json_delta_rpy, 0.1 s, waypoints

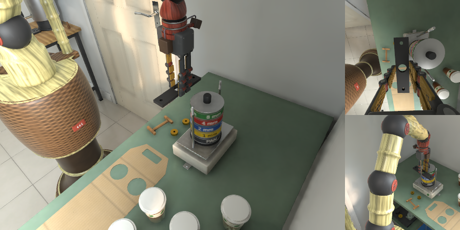R 598 185 263, -1 0 -100, 99 -14 -1, 39. Base. Camera 943 -266 675, -47 56 -69, 81 59 -7

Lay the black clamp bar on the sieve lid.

{"arm": {"position": {"x": 66.8, "y": 6.9, "z": 36.0}, "rotation": {"roll": -0.1, "pitch": -0.2, "yaw": -1.0}, "grip": 0.21}, "base": {"forward": 0.0, "left": -0.6, "turn_left": 0.0}}
